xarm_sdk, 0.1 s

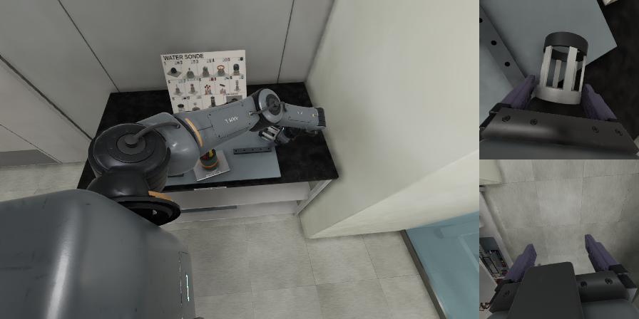R 455 -301 837, 0 0 -100, 0 -100 0, 94. L 475 608 830, -22 48 -85, 72 67 19, 87. Base. Head 78 60. Camera 174 65 1623, 10 49 -87, 98 -21 0
right.set_servo_cartesian([454.7, -300.6, 837.2, -180.0, 0.0, 0.0])
right.set_gripper_position(850)
left.set_servo_cartesian([474.8, 608.1, 829.6, 167.6, -29.2, 138.9])
left.set_gripper_position(786)
base.move(0.0, 0.0, 0.0)
head.move(78.1, 60.0)

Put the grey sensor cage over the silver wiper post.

right.set_servo_cartesian([454.7, -300.4, 837.1, -180.0, 0.0, 0.0])
left.set_servo_cartesian([474.6, 608.4, 829.4, 167.6, -29.2, 138.9])
left.set_gripper_position(313)
